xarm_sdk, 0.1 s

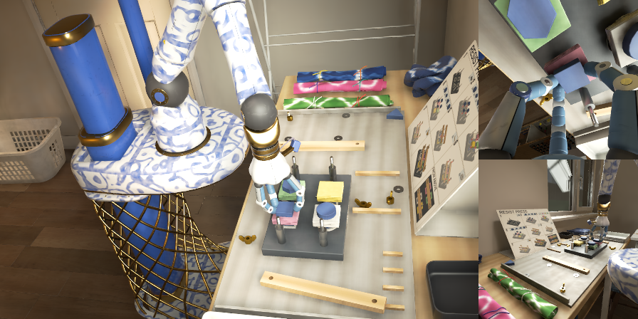R 360 -222 78, 1 -1 -100, 47 -88 2, 27, tips 0 -8 147, 41 23 147, -8 6 148. Base. Camera 604 -1027 830, -29 76 -58, 96 23 -18
arm.set_servo_cartesian([360.4, -221.6, 78.3, 179.0, -0.1, 27.8])
arm.set_gripper_position(164)
arm.move_thumb(0.0, -8.4, 147.2)
arm.move_index(40.5, 23.1, 147.4)
arm.move_middle(-8.3, 5.6, 147.8)
base.move(0.0, 0.0, 0.0)

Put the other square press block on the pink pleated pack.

arm.set_servo_cartesian([360.4, -221.6, 77.1, 179.0, 0.0, 27.8])
arm.set_gripper_position(176)
arm.move_thumb(0.0, -9.0, 146.5)
arm.move_index(41.5, 24.1, 147.3)
arm.move_middle(-9.1, 5.8, 147.7)
base.move(-0.2, -0.1, 0.0)
